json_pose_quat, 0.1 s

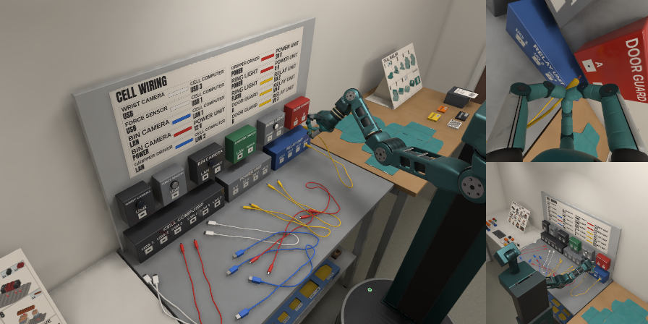R -80 -670 173, -2 -72 -69, -88 -32 36, 1, tips 0 -10 137, 5 3 134, -9 5 137. Base. Camera 1056 7 976, -58 -55 -61, -69 72 1
{"arm": {"position": [-0.080, -0.670, 0.173], "rotation": [0.345, 0.789, -0.471, 0.192], "gripper": 0.001, "thumb": [0.000, -0.010, 0.137], "index": [0.005, 0.003, 0.134], "middle": [-0.009, 0.005, 0.137]}, "base": [0.000, 0.000, 0.000]}

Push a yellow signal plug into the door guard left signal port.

{"arm": {"position": [-0.082, -0.685, 0.173], "rotation": [0.344, 0.789, -0.472, 0.190], "gripper": 0.000, "thumb": [0.000, 0.001, 0.129], "index": [-0.006, -0.004, 0.126], "middle": [0.005, -0.003, 0.125]}}
